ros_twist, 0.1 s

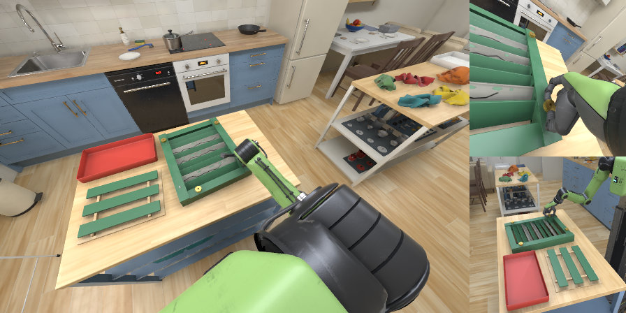R 454 -327 52, 0 0 -100, 75 -66 0, 6, tips 8 32 106, 26 61 108, 6 44 71, -10 41 64. Base. Head -35 52. Camera 112 -43 650, 51 -35 -79, -57 -82 0

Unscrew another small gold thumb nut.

twist: {linear: {x: 0.000, y: 0.000, z: 0.000}, angular: {x: 0.00, y: 0.00, z: 0.00}}
gripper: {position: 0.001}
thumb: {thumb_x: -0.030, thumb_y: -0.047, thumb_z: 0.020}
index: {index_x: 0.030, index_y: 0.052, index_z: 0.020}
middle: {middle_x: 0.000, middle_y: 0.000, middle_z: 0.000}
ring: {ring_x: 0.000, ring_y: 0.000, ring_z: 0.000}
cmd_vel: {linear: {x: 0.000, y: 0.000}, angular: {z: 0.00}}
head: {pan: 0.00, tilt: 0.00}
